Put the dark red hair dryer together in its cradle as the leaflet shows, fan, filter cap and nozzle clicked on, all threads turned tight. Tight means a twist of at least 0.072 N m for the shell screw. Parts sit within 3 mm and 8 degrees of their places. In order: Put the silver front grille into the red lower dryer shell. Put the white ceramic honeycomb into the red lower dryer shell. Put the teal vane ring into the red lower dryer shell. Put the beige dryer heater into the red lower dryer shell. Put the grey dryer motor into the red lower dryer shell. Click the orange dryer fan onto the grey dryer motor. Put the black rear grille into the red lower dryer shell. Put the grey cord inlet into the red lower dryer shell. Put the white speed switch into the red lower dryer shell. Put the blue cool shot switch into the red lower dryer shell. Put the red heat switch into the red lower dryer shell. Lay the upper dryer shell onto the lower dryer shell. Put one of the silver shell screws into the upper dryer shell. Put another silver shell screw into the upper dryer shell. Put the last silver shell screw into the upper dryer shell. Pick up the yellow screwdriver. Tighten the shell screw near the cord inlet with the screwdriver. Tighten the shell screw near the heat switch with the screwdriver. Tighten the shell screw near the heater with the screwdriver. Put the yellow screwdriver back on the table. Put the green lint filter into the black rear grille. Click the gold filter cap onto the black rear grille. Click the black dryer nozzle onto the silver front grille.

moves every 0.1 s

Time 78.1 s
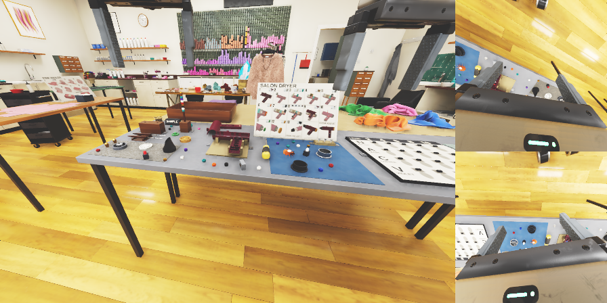C528 R560506318500600500400500491110e594478261 L468498326500600500400500491110e444473265 E495528

hold
R500498500 L500498500
R500494500e500494500 L500494500e500494500
R500487500e500487500 L500488500e500486500
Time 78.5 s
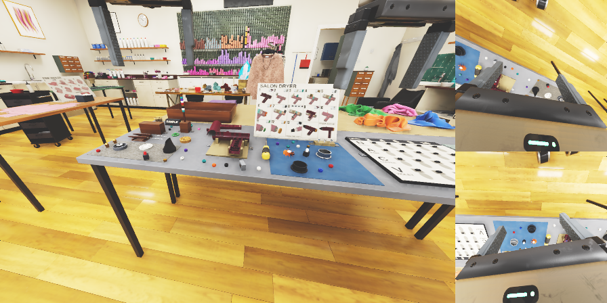C528 R560506318500600500400500491110e594478261 L468498326500600500400500491110e444474265 E495528

R500481500e500481500 L500481500e500480500
R500477500e499478500 L500476500e501480501
R500474500e498477500 L500474500e503480503
R500476500e499478500 L500476500e502480501
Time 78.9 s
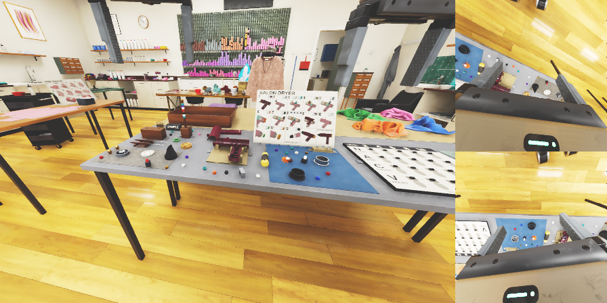C528 R560504319500600500400500491110e594478261 L468496326500600500400500491110e445475266 E495528

R500479500e500479500 L500479500e500479500
R500480500e500479500 L500480500e499479500
R500479500e500479500 L500479500e500479500
R500479500e500479500 L500479500e500479500
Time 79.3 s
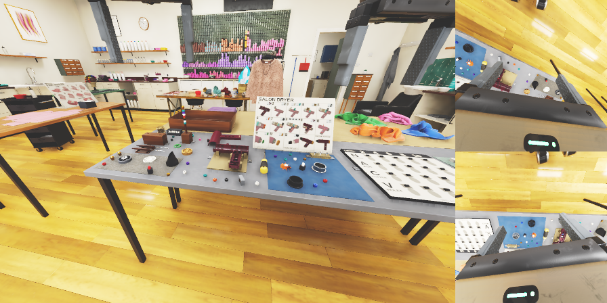C528 R560504318500600500400500491110e593478261 L468496326500600500400500491110e445475266 E495528

R500479500e500479500 L500479500e500479500
R500480500e501479500 L500480500e500479500
R500479500e500479500 L500479500e500479500
R500479500e500479500 L500478500e500479500
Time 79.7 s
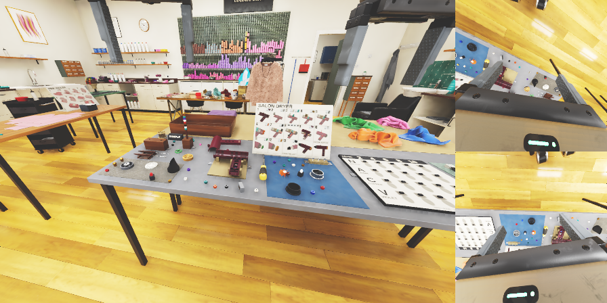C528 R560504319500600500400500491110e593478261 L468496326500600500400500491110e445475266 E495528

R500480500e501479500 L500480500e499479500
R500480500e501479500 L500480500e499479500
R500481500e501479500 L500481500e499478499
R500484500e503480500 L500484500e497477497
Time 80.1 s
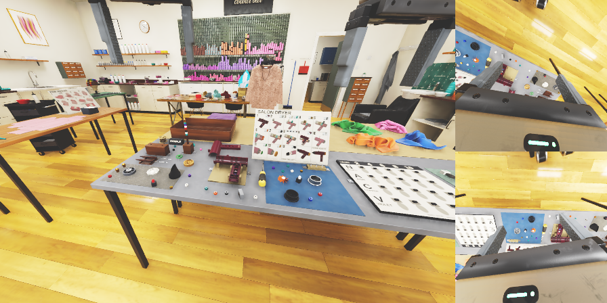C528 R560505318500600500400500491110e594479261 L468497326500600500400500491110e445475266 E495528

R500490500e503486500 L500490500e497483498
hold
hold
hold
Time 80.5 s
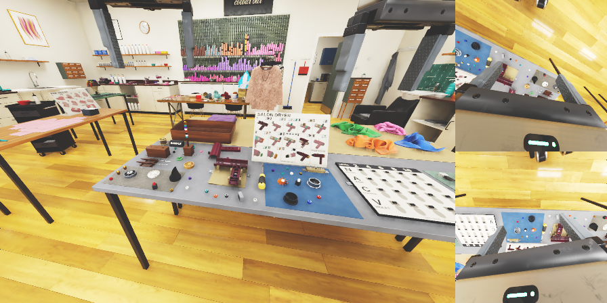C528 R560506319500600500400500491110e594478261 L468498326500600500400500491110e444473265 E495528

hold
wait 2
L499503501500499501500
L499508502499497502500
L498514503497494504500
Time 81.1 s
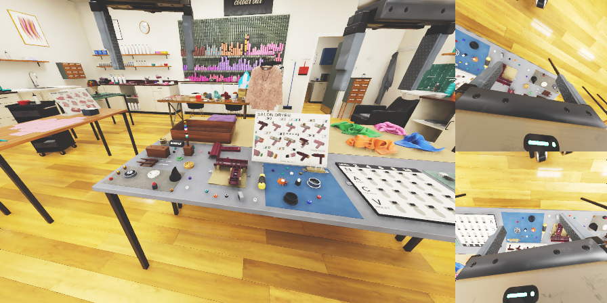C528 R560506319500600500400500491110e594478261 L468499327499600499401499489110e444473265 E495528

L496522505496492507500e499506509
L495529506496490509500e496508511
L494534506497488511500e496509512
L494539505498486513500e498511513
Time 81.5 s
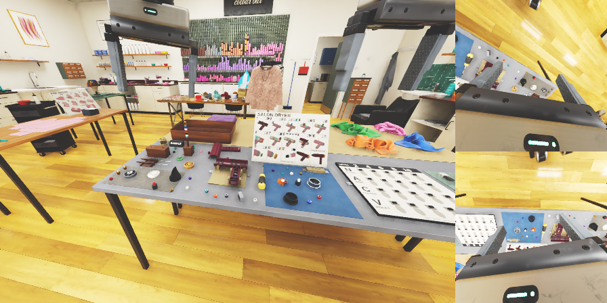C528 R560506319500600500400500491110e594478261 L466511329487599493404485475110e443476270 E495528

L494544505499486515500e497513515
L494547504501486517500e497515517
L495549503503487518500e497516518
L497550503506488518500e497518519
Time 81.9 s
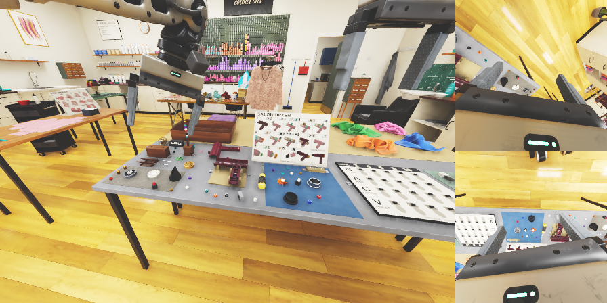C528 R560506319500600500400500491110e594478261 L464531330465593489418464456110e442482277 E495528

L499550502510490517500e496520519
L502550502514493515500e495522518
L507548501517495512500e495524518
L513546500520497508500e496525518
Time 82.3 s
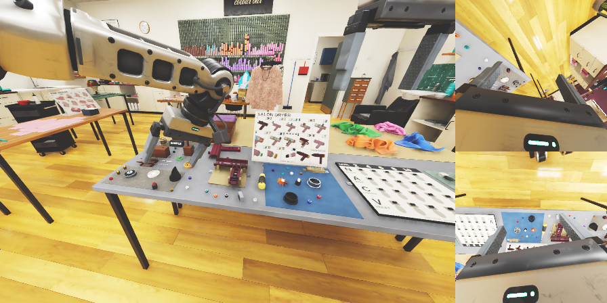C528 R560506319500600500400500491110e594478261 L465552331445584500433456440110e441492285 E495528

L518544499522499503500e496526517
L524541498524500497500e495527516
L530537495524501491500e495528515
L535532492523501486500e496527513
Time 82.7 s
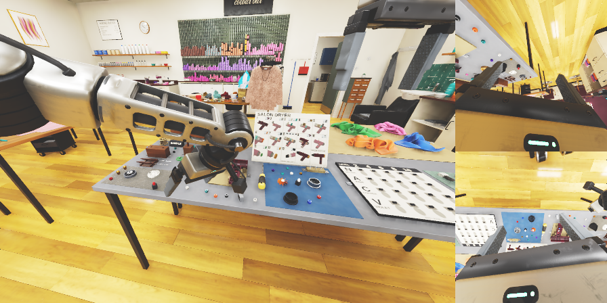C528 R560506319500600500400500491110e594478261 L475570330447580528433480429110e439503292 E495528

L540527489522501481500e496527511
L543521485520501477500e496527510
L543515482517501474500e495528509
L543508480514501472500e496525507
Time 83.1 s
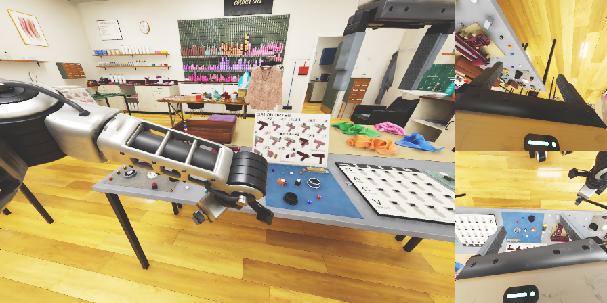C528 R560506319500600500400500491110e594478261 L492580324474581553432524430110e437515296 E495528

L541503479511500472500e497524506
L537499478508499472500e498520504
L533496478505499473500e498518503
L528492479503500475500e497518502
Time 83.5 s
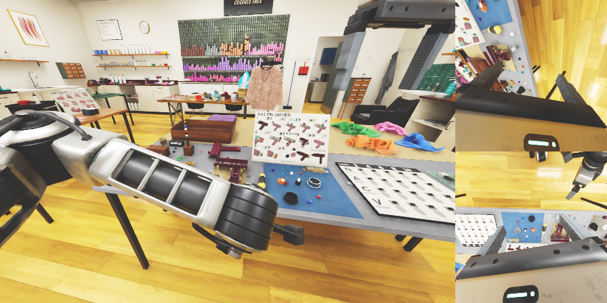C528 R560506319500600500400500491110e594478261 L509579314506577563450557435110e437524298 E495528

L524491481501500478500e496516502
L518492485500500482500e497514501
L514493488500500487500
L509495492500500491500
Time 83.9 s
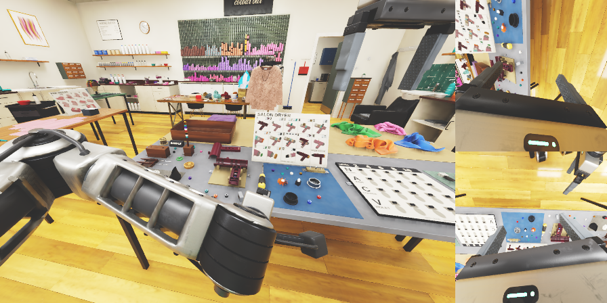C528 R560506319500600500400500491110e594478261 L517576308527572564468569436110e436530299 E495528

L505498495
L501499499500500499500
hold
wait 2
R501500500
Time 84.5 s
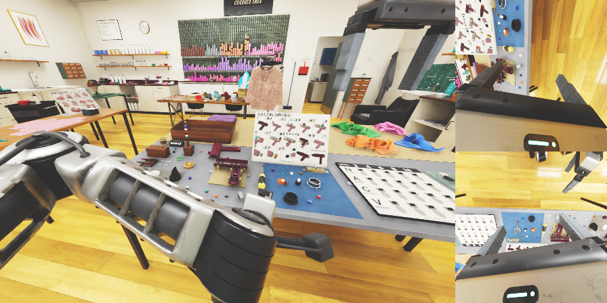C528 R560506319500600500400500491110e594478261 L518575307530571564470571436110e436530299 E495528

R505500499500502500500
R512499499501505501500
R519498498502507501500
R525499497502509502500
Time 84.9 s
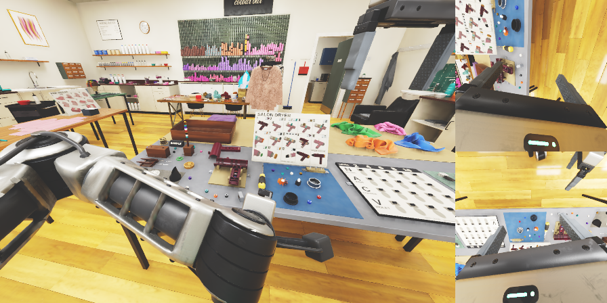C528 R565506318499600502400499497110e597479259 L518575307529571564470571436110e436530299 E495528

R530500496502512503500e515506484
R536501495503515503500e517508481
R540503492503517504500e521512480
R544508490502518505500e524517479
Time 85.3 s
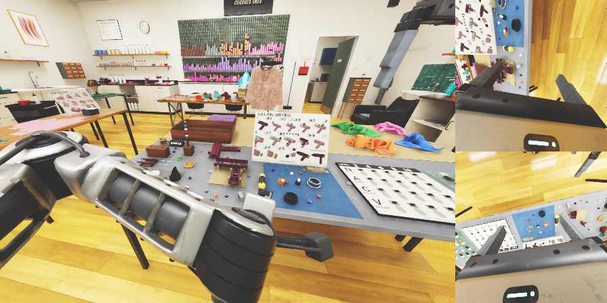C528 R579506316495600506402494518110e605483252 L518575307529571564470571436110e436530299 E495528

R547513489501518506500e525520479
R546518488500519507500e526525479
R545524488499520509500e526530481
R541531489498519510500e525535483
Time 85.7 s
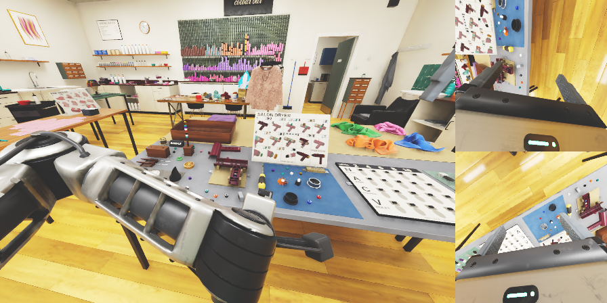C528 R599514311486599509412483545110e616494243 L518575307529571564470571436110e436530299 E495528

R536538490497518510500e524539486
R528543493496517511500e522543490
R519548497495515512500e519545495
R512550503494511511500e515545502
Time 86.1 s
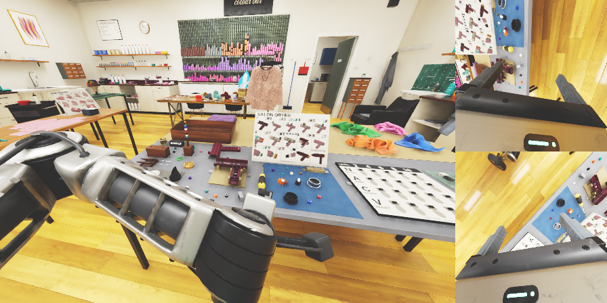C528 R611532308471595509430472566110e626512239 L518575307529571564470571436110e436530299 E495528

R509548509496506508500e510539506
R508547514498502506500e506533508
R505546517500499505500e504529510
R500546519500498505500e503527514
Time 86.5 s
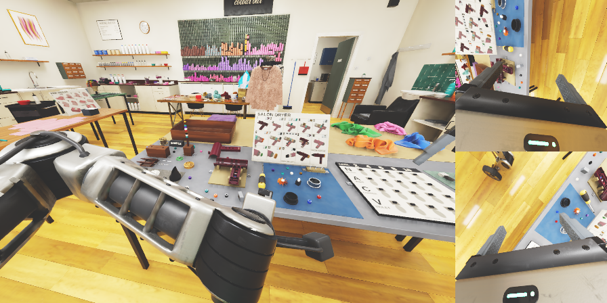C528 R614552313461592507437467570110e629527242 L518575307529571564470571436110e436530299 E495528

R494546520499496503500e500527517
R489545522499494502500e499526521
R484542523500493501500e497524523
R481539523500492499500e495519524
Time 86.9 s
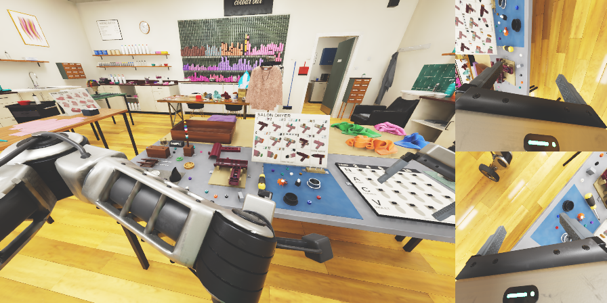C528 R610572323457590503433465565110e628539251 L518576307529571564470571436110e436531299 E495528

R479535524500491497500e494511525
R478531524501491496500e492508527
R478528523501490495500e491505526
R478525521501489493500e490502525
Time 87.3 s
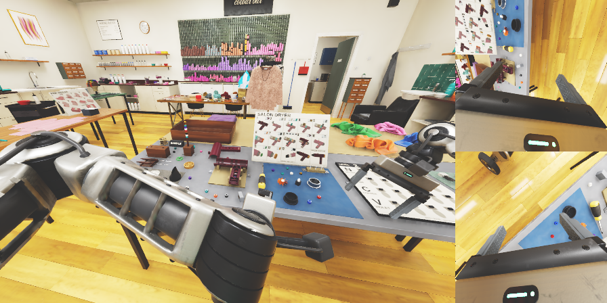C528 R600585333462592498422469555110e625543262 L518575307529571564470571436110e436530299 E495528

R480520521502489492500e489500526
R481517520502489492500e488500525
R484514519502489492500e488496523
R487510518503490491500e489493520
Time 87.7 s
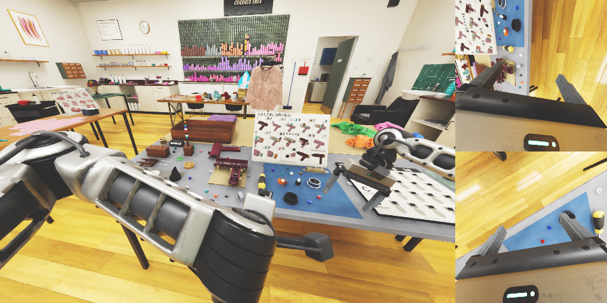C528 R592593341473596495411478540110e619542273 L518575307529571564470571436110e436530299 E495528

R490507516503491491500e490491517
R492505515503491491500e490491516
R494503514503492491500e491491513
R495501513503493492500e491493513
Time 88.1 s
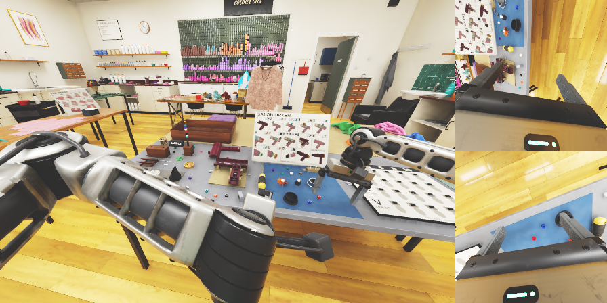C528 R589595348487599497404489527110e615538280 L518575307529571564470570436110e436530299 E495528

R497499511503494493500e493492511
R499499509502495493500e494493508
R500499507502496494500e493494507
R499499506501497496500e495495505
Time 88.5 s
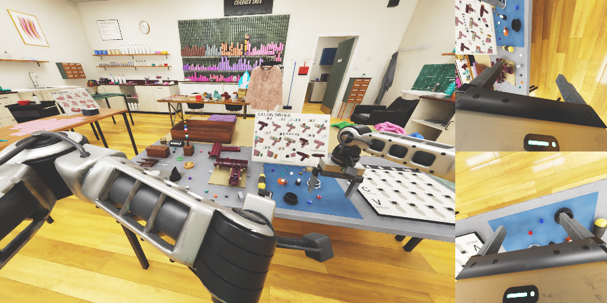C528 R588595352497600499402498519110e612536284 L518575307529571564470571436110e436530299 E495528

R500499504501498498500e497495503
hold
R500499501500499499500
hold
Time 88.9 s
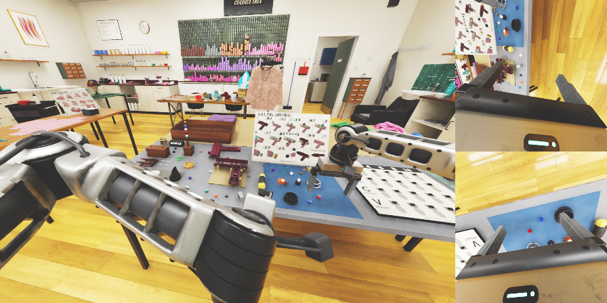C528 R588595353500600500401500517110e611534285 L518575307529571564470570436110e436530299 E495528

R500500500
hold
hold
hold
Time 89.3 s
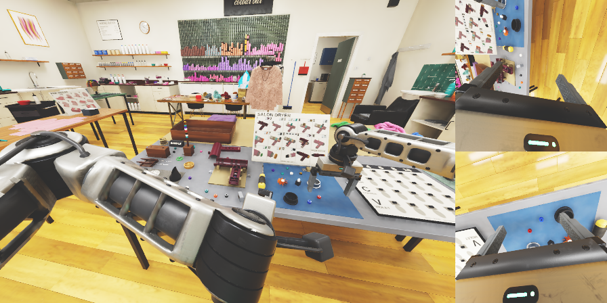C528 R588595353500600500401500517110e611534285 L518575307529571564470571436110e436530299 E495528

B502500504
B506500512
B511500523
R498501501 B517501534
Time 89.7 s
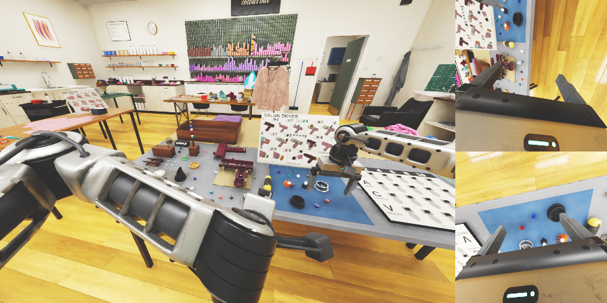C528 R588595353500600500401500517110e612534283 L518575307529571564470571436110e437530299 E495528

R498500501 B522501545
L499500501 B527501554
R499500501 B530501562
L499500500 B533502569
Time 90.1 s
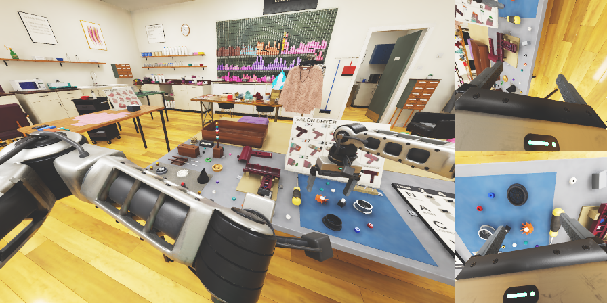C528 R587595353500600500401500517110e612534281 L518575307529571564470571436110e438530299 E495528

R499500501 B536503574
B538503577
B539503579
B539503580
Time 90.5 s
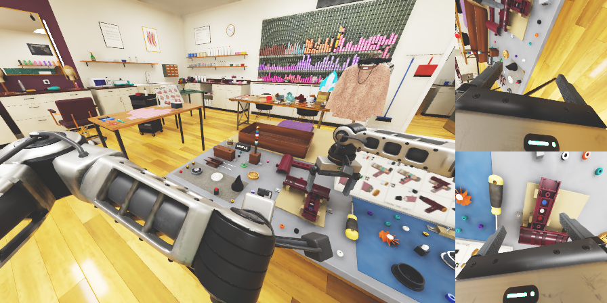C528 R587595354500600500401500517110e612534280 L518575307529571564470571436110e438530299 E495528

B539503580
B537503577
B535502572
B532502566
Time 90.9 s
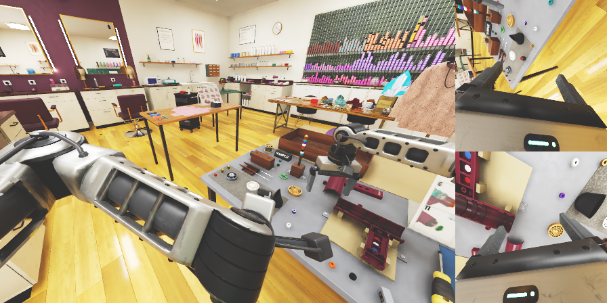C528 R587595353500600500401500517110e612534281 L518575307529571564470570436110e437530299 E495528

B529502559
L500500500 B524501550
B520500541
R502500499 B515500531
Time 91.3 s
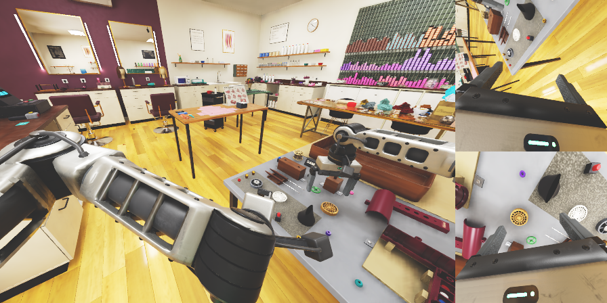C528 R587595353500600500401500517110e611534283 L518575307529571564470570436110e436530299 E495528

R502500499 B509500520
L501500499 B504500508
R501499498 B502500498
B503500489
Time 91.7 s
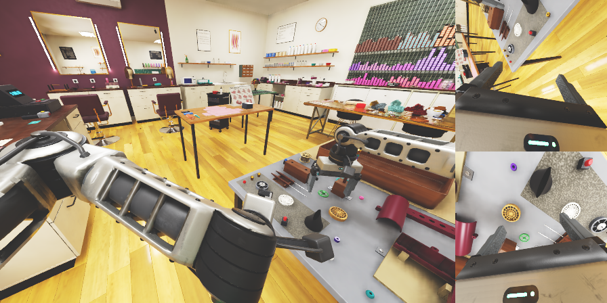C528 R588595353500600500401500517110e611534286 L518575306529571564470571436110e435530299 E495528

B505500482
B508500474
R501500500 B510500467
L501500500 B512500460
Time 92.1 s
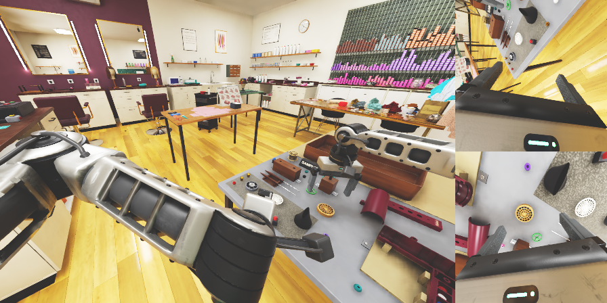C528 R588595353500600500401500517110e610534286 L518575306529571564470571436110e435530297 E495528

B514499453
B516499446
R501501500 B518499440
B520499435
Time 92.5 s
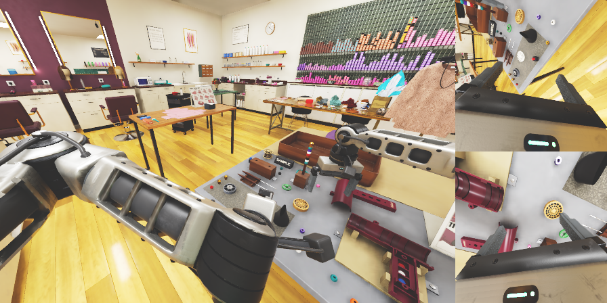C528 R588595353500600500401500517110e610534287 L518575306529571564470571436110e434530296 E495528

R500500499 B521499430
R500500499500501500500 B522499426
L501500500 B523498422
B524498419
